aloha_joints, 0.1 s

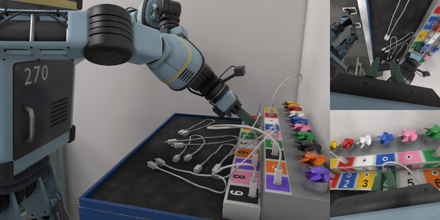R joints 101 -15 -118 55 -125 53 -92, 621 133 67, 76 8 -65, 11 -99 0, 11. L joints 128 74 -108 125 -66 66 -55, 364 248 205, 18 -48 -86, 94 -16 29, 30. Torso joints 518. Base. Camera 575 -730 310, -22 94 -24, 97 23 0
[2.227, 1.295, -1.879, 2.189, -1.157, 1.151, -0.959, 0.27, 1.755, -0.269, -2.057, 0.956, -2.174, 0.932, -1.612, 0.10, 0.518, 0.000, 0.000, 0.000]

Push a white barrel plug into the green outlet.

[2.226, 1.295, -1.879, 2.188, -1.156, 1.151, -0.959, 0.27, 1.724, -0.268, -2.037, 0.943, -2.210, 0.937, -1.616, 0.00, 0.518, 0.000, 0.000, 0.000]
